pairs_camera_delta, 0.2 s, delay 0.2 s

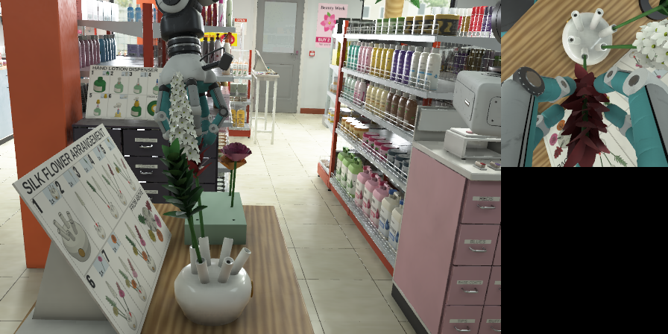R -102 -50 834, 10 99 -3, -99 11 6, 43, tips 0 -28 146, 28 -10 147, 18 24 146, -18 24 146, -29 -10 146. Base. Camera 467, 4 -96 -28

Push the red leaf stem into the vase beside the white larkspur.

position x=+2 y=+13 z=+0 rotation rx=+0.0 ry=+0.0 rz=+0.1 grip=-15 thumb thumb_x=+0 thumb_y=+11 thumb_z=-5 index index_x=-19 index_y=+7 index_z=-9 middle middle_x=-13 middle_y=-13 middle_z=-8 ring ring_x=+12 ring_y=-17 ring_z=-9 little little_x=+17 little_y=+8 little_z=-8 | base forward=+0 left=+0 turn_left=+0.0
